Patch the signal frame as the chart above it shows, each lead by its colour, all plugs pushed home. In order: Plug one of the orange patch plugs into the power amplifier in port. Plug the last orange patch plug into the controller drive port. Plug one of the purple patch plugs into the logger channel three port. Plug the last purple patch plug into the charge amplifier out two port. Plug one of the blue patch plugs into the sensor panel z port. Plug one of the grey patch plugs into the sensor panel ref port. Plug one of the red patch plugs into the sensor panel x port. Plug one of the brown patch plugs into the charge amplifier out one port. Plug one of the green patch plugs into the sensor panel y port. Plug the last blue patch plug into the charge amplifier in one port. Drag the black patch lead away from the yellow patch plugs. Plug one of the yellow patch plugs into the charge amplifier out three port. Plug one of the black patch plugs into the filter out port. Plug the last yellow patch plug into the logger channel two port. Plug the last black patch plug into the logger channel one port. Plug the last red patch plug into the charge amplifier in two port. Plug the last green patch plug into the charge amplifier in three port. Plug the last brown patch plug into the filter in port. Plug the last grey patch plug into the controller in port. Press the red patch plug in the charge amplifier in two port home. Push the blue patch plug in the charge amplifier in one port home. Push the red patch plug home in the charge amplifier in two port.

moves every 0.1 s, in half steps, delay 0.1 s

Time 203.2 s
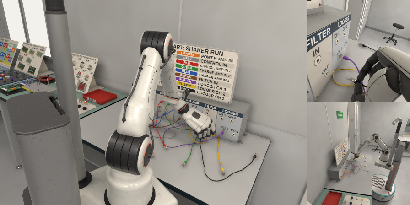C524 R574667515526593527580495440000t525553654i526580656m509564589r486561579l469560572e505536445

Rt501511495i502488494m500500499
R502498501499500502500t501506497i502492496r500501499l500500499
R511498519497500505500t501505498i502493497r500500499
R520498537494500508500l501500500
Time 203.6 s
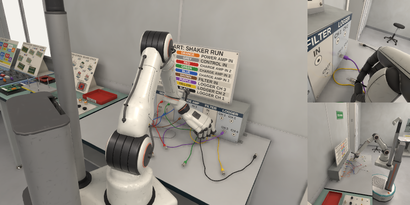C524 R575667516524593527580496440000t525553654i527580656m509564588r486562579l468560571e506537445

R525498544494500508500t501507497i501492496
R524498541496500504500t501509496i501491495m500500501
R519496529499498502500t501511495i501489494
R513496520t501512494i502488493
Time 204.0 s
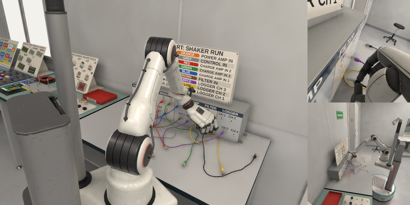C524 R579667525521595523580497441000t525553654i526580656m509564589r486561579l469560571e509542450

R510496512t502514493i503486492
R507498508i503486492
R504498504
R502496505t501512495i501487493
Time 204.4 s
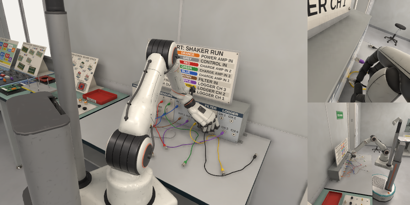C524 R581667527520595523581497441000t525553654i527580656m509564589r486561579l469560571e510544452

Rt502513494i502486492
Rt503515493i503484491
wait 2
R501496503
R502496505
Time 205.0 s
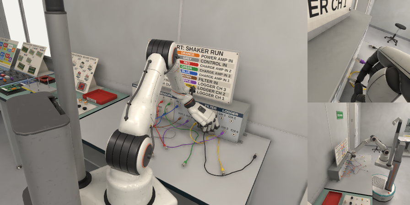C524 R581667528520595524581497441000t524553654i526580656m509564589r486561579l469560571e510544452

hold
R503496504
hold
hold
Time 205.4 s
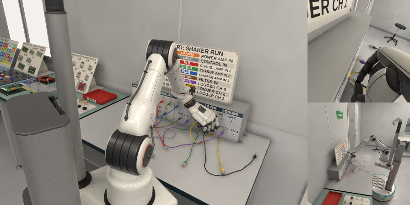C524 R581667528520595524581497441000t524553654i526580656m509564589r486561579l469560571e510545452

R504494506t503517491i504482489
R506494510t503519490i504480488
R508494511
R507494512t504519490i504480487
R508494515t505519490
